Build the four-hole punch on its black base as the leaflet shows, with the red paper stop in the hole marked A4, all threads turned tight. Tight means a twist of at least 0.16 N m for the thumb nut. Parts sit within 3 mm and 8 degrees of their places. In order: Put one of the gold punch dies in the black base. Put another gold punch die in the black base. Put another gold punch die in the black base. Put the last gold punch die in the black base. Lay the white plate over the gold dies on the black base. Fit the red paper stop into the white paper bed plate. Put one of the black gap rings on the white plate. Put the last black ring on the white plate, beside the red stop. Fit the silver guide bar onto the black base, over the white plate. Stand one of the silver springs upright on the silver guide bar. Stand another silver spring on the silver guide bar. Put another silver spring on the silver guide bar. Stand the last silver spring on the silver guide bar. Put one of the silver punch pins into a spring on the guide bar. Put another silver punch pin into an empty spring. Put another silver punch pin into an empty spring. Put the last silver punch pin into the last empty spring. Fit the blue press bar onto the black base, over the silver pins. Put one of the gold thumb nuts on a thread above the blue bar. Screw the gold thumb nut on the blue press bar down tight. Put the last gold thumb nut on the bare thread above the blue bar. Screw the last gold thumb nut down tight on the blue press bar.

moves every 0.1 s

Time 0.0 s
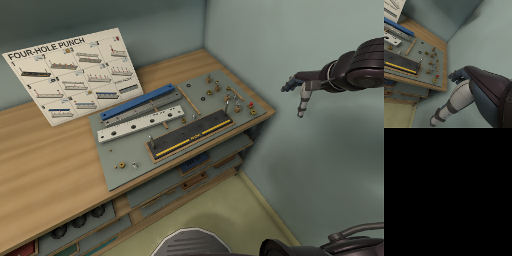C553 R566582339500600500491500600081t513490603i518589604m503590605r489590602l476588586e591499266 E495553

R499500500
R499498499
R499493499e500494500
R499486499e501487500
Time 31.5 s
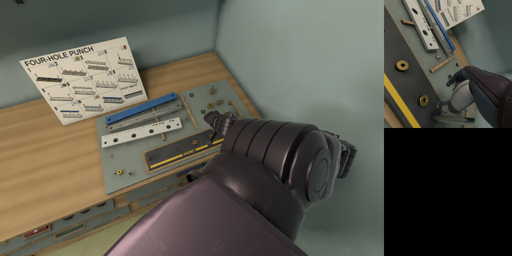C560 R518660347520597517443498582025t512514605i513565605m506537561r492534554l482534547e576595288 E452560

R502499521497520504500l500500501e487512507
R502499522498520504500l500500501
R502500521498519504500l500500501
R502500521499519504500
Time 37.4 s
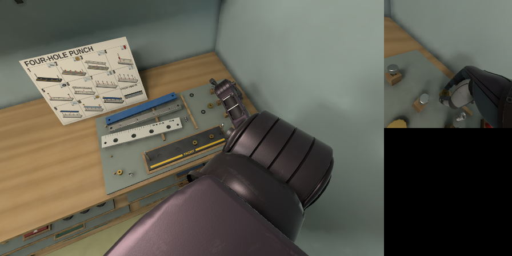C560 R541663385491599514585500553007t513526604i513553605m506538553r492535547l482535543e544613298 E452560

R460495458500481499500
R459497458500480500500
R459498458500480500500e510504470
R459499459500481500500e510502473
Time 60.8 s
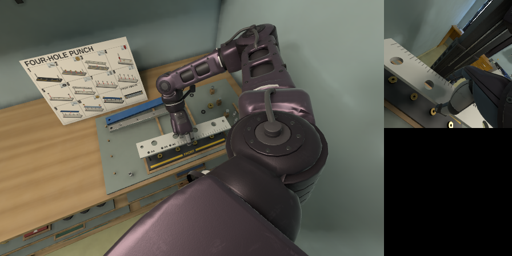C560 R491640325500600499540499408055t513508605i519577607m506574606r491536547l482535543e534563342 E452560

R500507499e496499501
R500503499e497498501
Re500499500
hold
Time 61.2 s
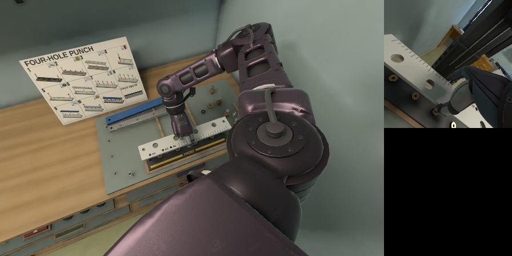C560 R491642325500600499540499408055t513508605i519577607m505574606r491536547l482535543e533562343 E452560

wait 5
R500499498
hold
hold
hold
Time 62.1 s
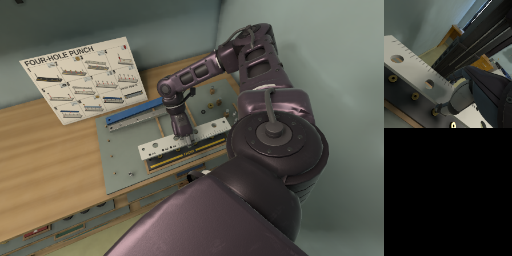C560 R491642325500600499540499408055t513508605i519577607m505574606r491536547l482535543e533563343 E452560

R499498498
R499498498500500499500e497498501
R499498498500501498500e494496502
R499499498500501497500e493496502
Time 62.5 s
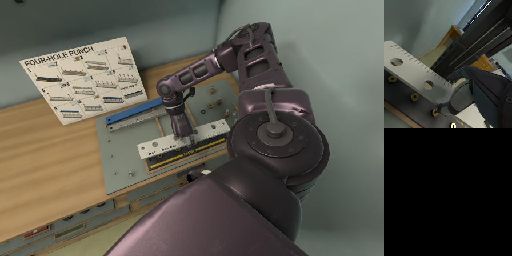C560 R491642325502600499540499408055t513508605i519577607m506574606r491536547l482535543e532562343 E452560

Re494496502
R499498499500500498500
R499498499
hold
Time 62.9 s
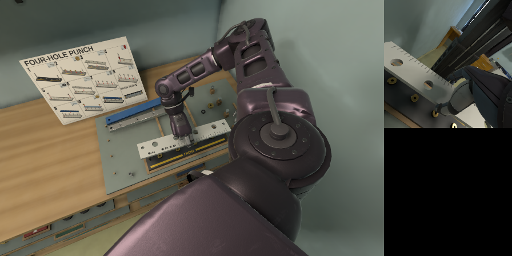C560 R491641325504600499539498408055t513508605i519577607m506574606r491536547l482535543e530560343 E452560

hold
R499499499501500498500e495497501
R499499499502500496500e490496502
R498499499502500494500
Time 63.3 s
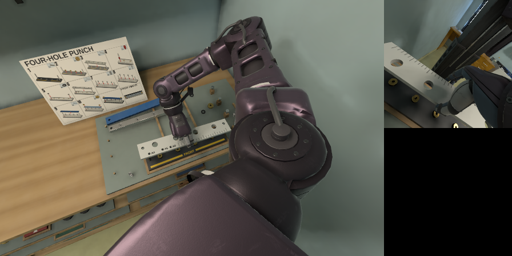C560 R491642325508600501539498408055t513508605i519577607m506574606r491536547l482535543e528560344 E452560

R499499498502500494500e488497502
R499499499502500494500
R499499499502500495500e488495502
hold
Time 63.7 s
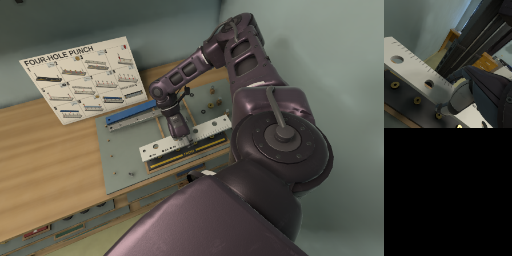C560 R491641325515599503539497408055t513508605i519577607m506574606r491536547l482535543e524558344 E452560

hold
hold
R500499498499500501500
R500499499499500503500
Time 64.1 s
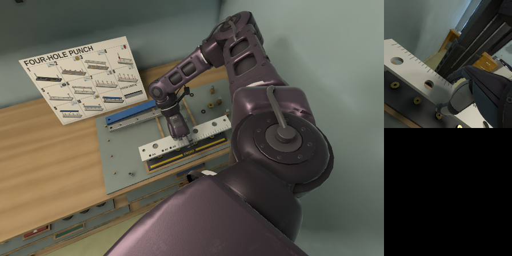C560 R491641325514599502539497408055t513508605i519577607m505574606r491536547l482535543e523558345 E452560

R500499499499500504500
R501499499499500504500
R501499499498499504500
R501499499498499504500
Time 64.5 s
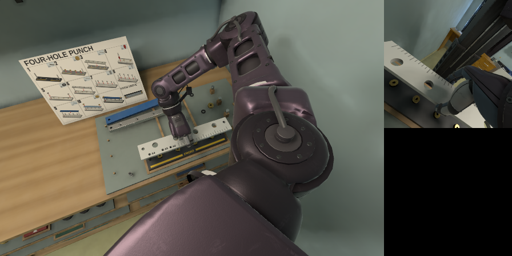C560 R491641325509600500540497408055t513508605i519577607m505574606r491536547l482535543e526558344 E452560

R500499499499500502500
hold
hold
hold
R499501498501500500500
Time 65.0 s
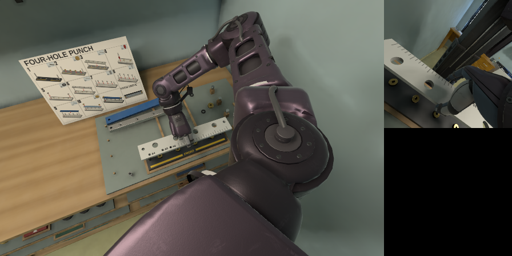C560 R491641325508600500539497408055t513508605i519577607m505574606r491536547l482535543e526558344 E452560

R499502498
R500504498
R500504498
R500505498
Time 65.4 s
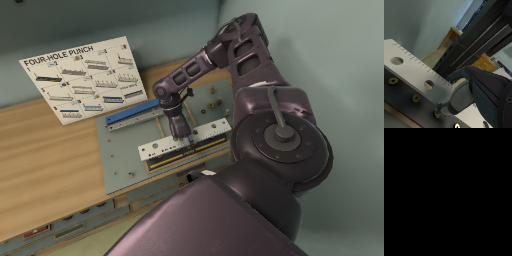C560 R491643325508600501539497408055t513508605i519577607m505574606r491536547l482535543e526559344 E452560

R500505499
R500505499
R499505499
R499505499
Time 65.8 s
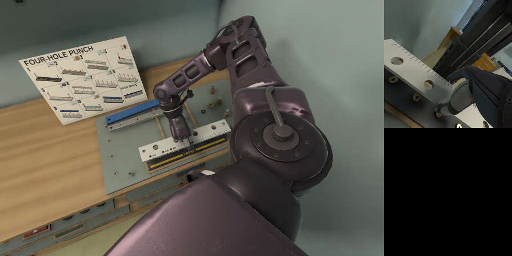C560 R491645325508600501539497408055t513508605i519577607m505574606r491536547l482535543e525560344 E452560

R500504499
R500504499
R500504499
R500505499
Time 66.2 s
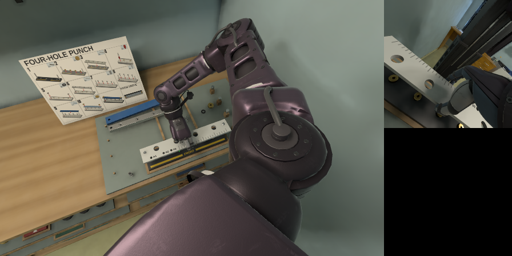C560 R491647325508600501539497408055t513508605i519577607m506574606r491536547l482535543e524561344 E452560

R499504499t498512499
hold
hold
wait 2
R500500499
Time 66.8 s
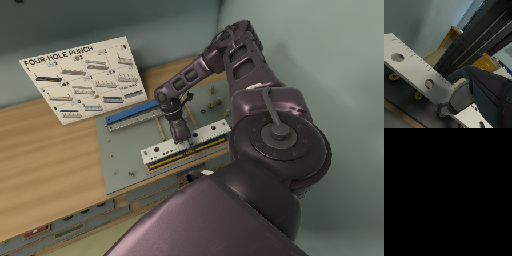C560 R490649325508600501539498408055t513508605i519577607m506574606r491536547l482535543e523562344 E452560

R500500500
hold
R499499500
R499499499
R499499498
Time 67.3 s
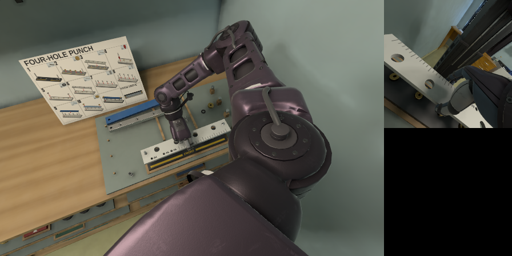C560 R491649325508600501539497408055t513508605i519577607m506574606r491536547l482535543e523562344 E452560

R500499497
hold
R500499499
hold
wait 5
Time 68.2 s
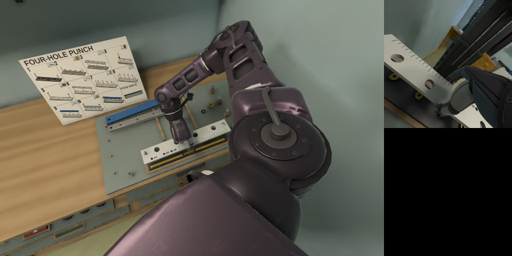C560 R491649325508600501539497408055t513508605i519577607m506574606r491536547l482535543e524562344 E452560

R500504499
R500510499
R500518499
R500522499e490511497
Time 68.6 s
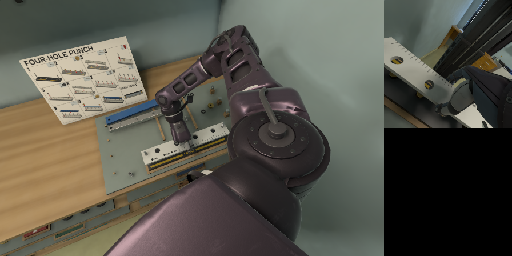C560 R491654325508600500539497408055t512508605i519577607m505574606r491536547l482535543e522565343 E452560

R500524499
R500522499
R500517498
R499510499
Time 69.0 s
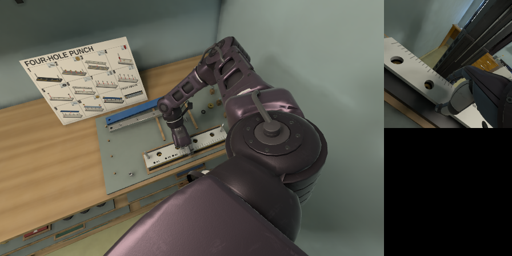C560 R491662325508600500539497408055t512508605i519577607m505574606r491536547l482535543e518570342 E452560

R500504499
R500501499
hold
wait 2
R500500499
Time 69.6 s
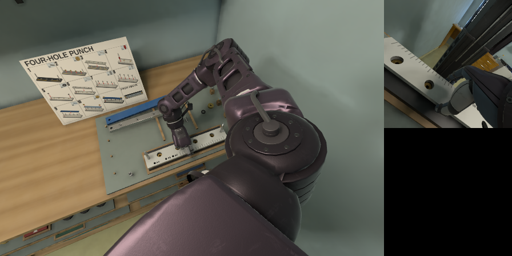C560 R491664325508600501539498408055t512508605i519577607m505574606r491536547l482535543e518571341 E452560

R500502499
R500504499
R499505498
R499505499
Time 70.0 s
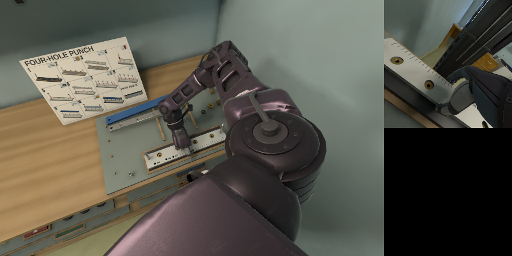C560 R491666325508600500539497408055t512508605i519577607m505574606r491536547l482535543e517573341 E452560

R500505499
R500503499
hold
R500499499
hold
Rt500512499
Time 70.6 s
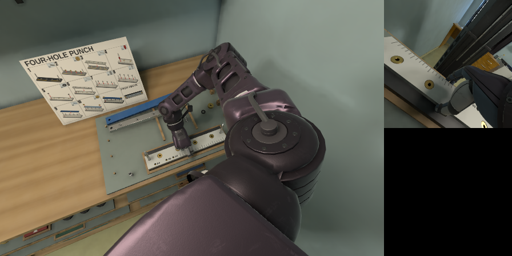C560 R491667325507600501539498408055t512508605i519577607m505574606r491536547l482535543e517573341 E452560

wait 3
Rt500508500m500492499
R500498499t500502500m500498500
Rt500498500i500502500m500502500
R500496499t500497500i500504500m500504500
R500491499t500492500i500504499m500507500r500500501l500500501
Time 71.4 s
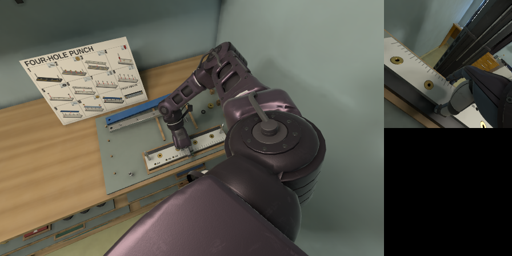C560 R491666325508600501539498408061t512505605i520580607m505577606r491536547l482535543e517573341 E452560

R500487499t500490500i500505499r500499504l500500503
R500486499501500503500t500493500i500503499r500499503l500499502
R500488499501500505500i500502498m500501499r500499505l501498505
R500493499i500500499r500500503l500499503
